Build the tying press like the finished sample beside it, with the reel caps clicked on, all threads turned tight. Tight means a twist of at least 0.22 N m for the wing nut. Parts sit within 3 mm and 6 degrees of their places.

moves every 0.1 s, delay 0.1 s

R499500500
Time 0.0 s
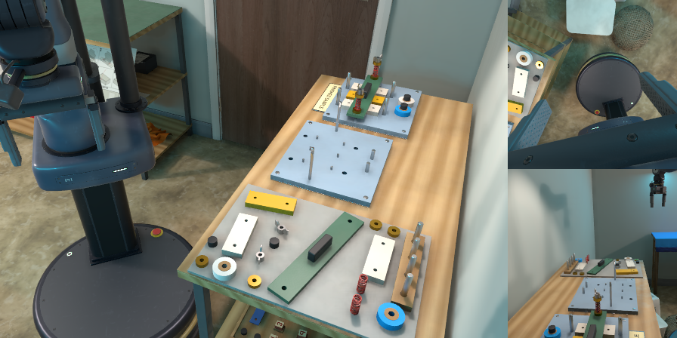C538 R424602388500600500407500463110e392526464

B501501503
B502502511
B504504522
R500499501 B507506534
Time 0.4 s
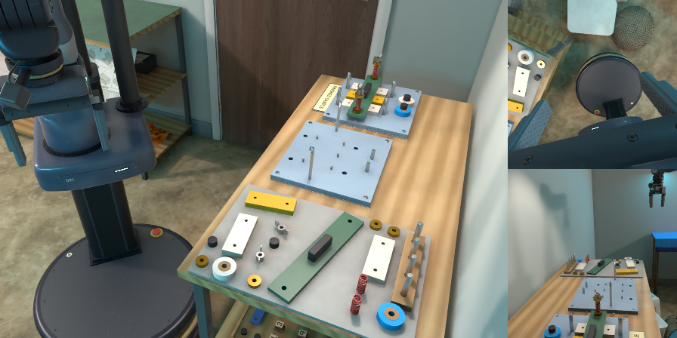C538 R429602389500600500408500460110e394526464

B509508544
B511510553
B512512560
R500500500 B514513567
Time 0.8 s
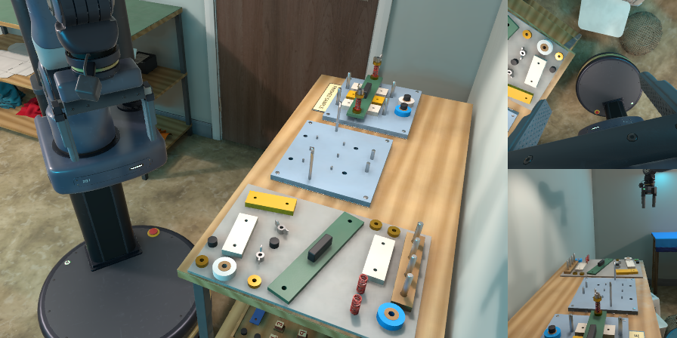C538 R450602395500600500415500447110e404526464

B515514574
B515514577
B515515580
B516516580
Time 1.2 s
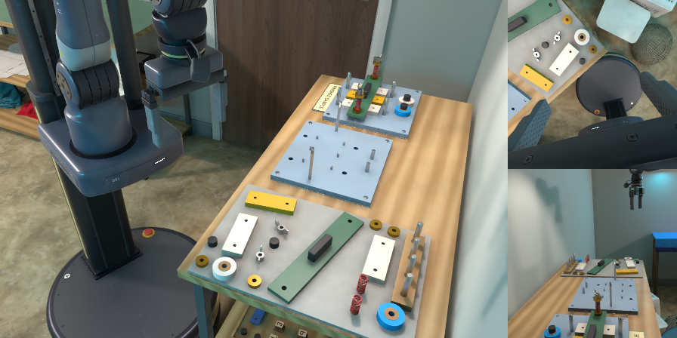C538 R480602411500600500430500429110e419526467

B515515576
B515514576
B514513571
B513512563
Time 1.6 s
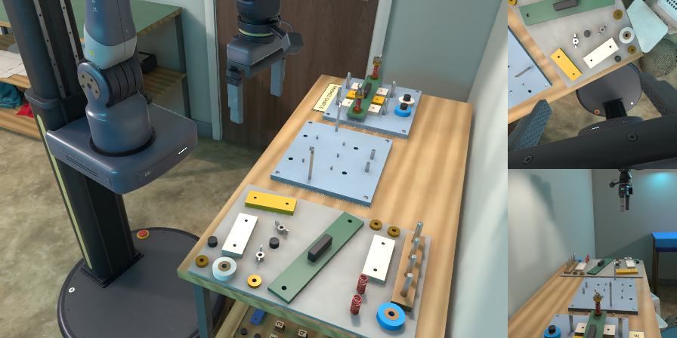C538 R505602432499600500448500415110e433526473

B511511555
B510509548
B508507538
B505505527
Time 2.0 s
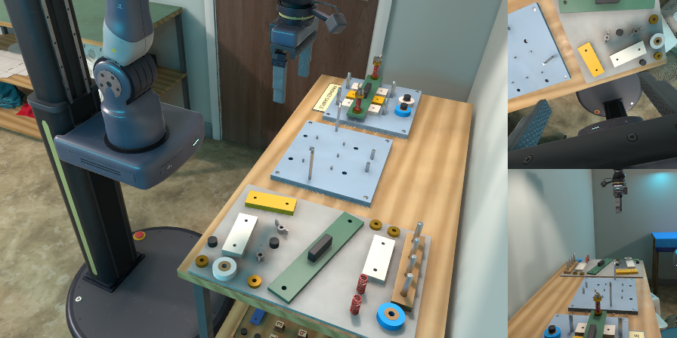C538 R518602449499600500460500408110e441526479

B503503516
hold
hold
hold
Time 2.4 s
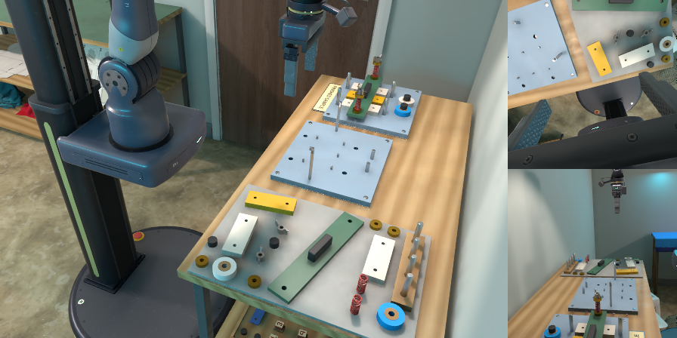C538 R520602452500600500463500407110e442526481

hold
R496506497500504500460
R492514494500509500460
R487525490500517500460
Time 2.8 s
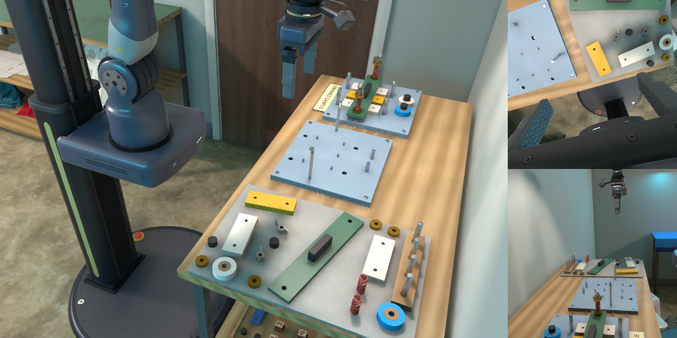C538 R518605451499600500457500410097e442526480

R482535486500524500461
R478541483500528500500
R477543482500529500500
R478543483500530500500
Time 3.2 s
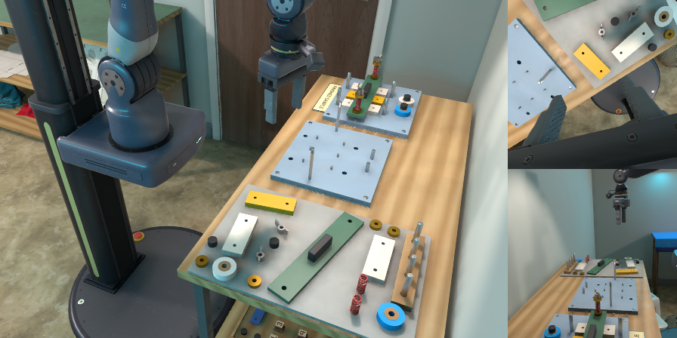C538 R510622444499600500426500433061e442526478

R478543483500529500500
R478543483499529499500
R477544482499529500500
R477543482500529500500
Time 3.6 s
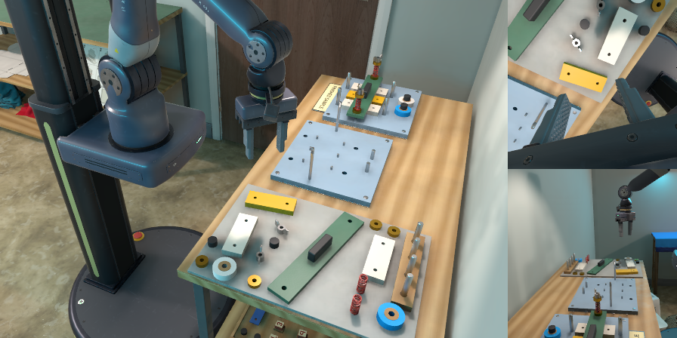C538 R501641436500600500404500471058e447528472

R478544482500529500500
R479544484499528500500
R481543485499526500500
R484539488500521500500
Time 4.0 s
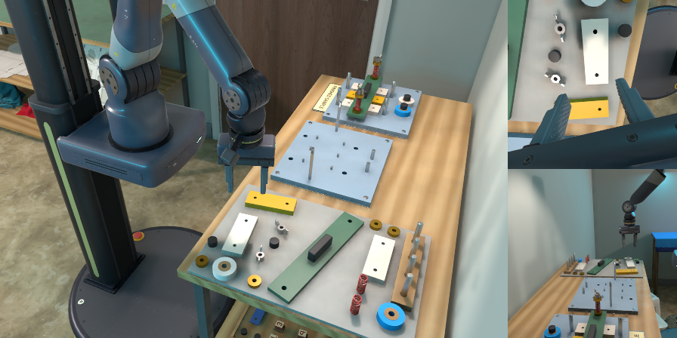C538 R492660429500600500401500513058e454533461

R488535491500515500500
R492528494499509500500
R496519497499504500500
R498509499500502500500
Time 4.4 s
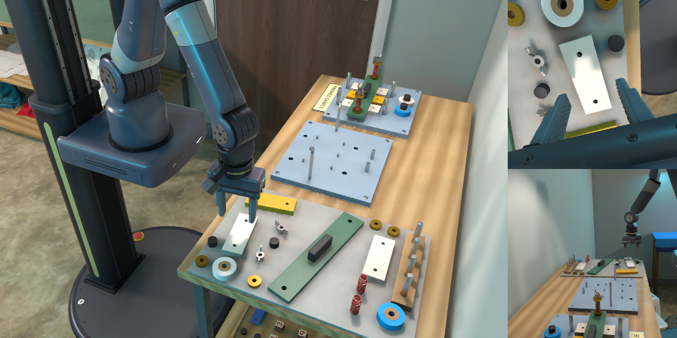C538 R489673426500600500404500528058e460539453

hold
hold
R500499501
hold
hold
